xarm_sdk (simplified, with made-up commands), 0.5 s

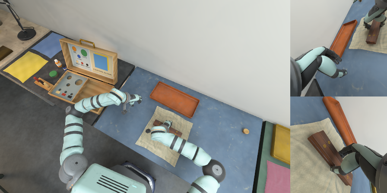R 529 -52 24, 0 -25 -97, 100 0 0, 32, tips 12 18 104, 17 63 105, 4 63 105. L 546 189 128, 0 0 -100, -88 47 0, 29, tips 12 -19 105, 18 -60 105, 4 -60 105. Base. Camera 268 -47 910, 40 24 -89, 49 -87 -1
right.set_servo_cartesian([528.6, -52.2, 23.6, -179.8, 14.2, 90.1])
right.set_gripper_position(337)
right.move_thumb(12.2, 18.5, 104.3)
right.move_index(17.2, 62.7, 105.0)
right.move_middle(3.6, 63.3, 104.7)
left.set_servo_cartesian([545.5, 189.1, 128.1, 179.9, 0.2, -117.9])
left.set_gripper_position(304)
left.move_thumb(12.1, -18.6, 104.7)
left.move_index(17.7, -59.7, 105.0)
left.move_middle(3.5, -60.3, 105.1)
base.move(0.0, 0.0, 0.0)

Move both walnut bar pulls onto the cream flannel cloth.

right.set_servo_cartesian([529.5, -52.9, 17.9, -179.8, 14.2, 90.2])
right.set_gripper_position(181)
right.move_thumb(16.3, 52.4, 90.3)
right.move_index(16.8, 37.9, 97.0)
right.move_middle(3.8, 50.6, 100.8)
left.set_servo_cartesian([549.5, 186.6, 124.3, 179.8, 0.1, -118.5])
left.set_gripper_position(310)
left.move_thumb(12.1, -18.5, 104.5)
left.move_index(17.7, -59.8, 105.0)
left.move_middle(3.6, -60.2, 105.2)
base.move(0.1, 0.0, 0.0)
